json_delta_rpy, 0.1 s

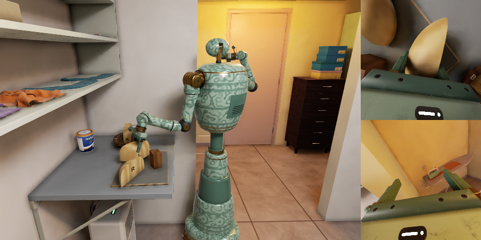R 323 -359 644, 86 50 -7, 48 -86 -18, 110. L 165 615 98, 1 35 -94, 100 -4 0, 58. Base. Camera -1028 1234 718, 73 -61 -31, -65 -76 -1

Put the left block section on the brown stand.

{"left": {"position": {"x": 16.9, "y": 6.4, "z": 13.3}, "rotation": {"roll": 0.5, "pitch": -0.1, "yaw": -5.7}, "grip": 0.44}}
